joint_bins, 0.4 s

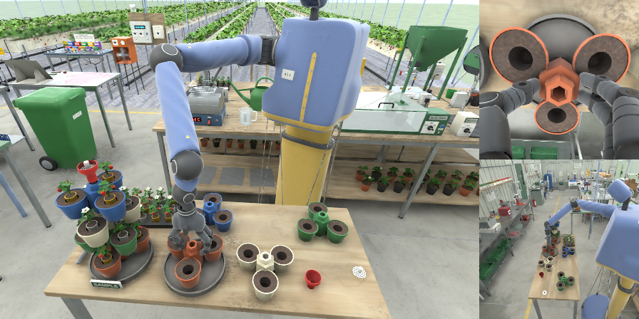R joints 95 12 -126 76 -57 13 36, 874 -46 124, -1 -1 -100, -50 87 0, 56, tips 0 -40 176, 15 39 178, -15 39 178. Torso joints 930. Base. Camera 1279 432 895, -70 -47 -54, -56 83 1

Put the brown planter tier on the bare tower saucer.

125 127 127 125 130 127 127 69 128 128 128 128 128 128 128 128 128 133 128 128 128
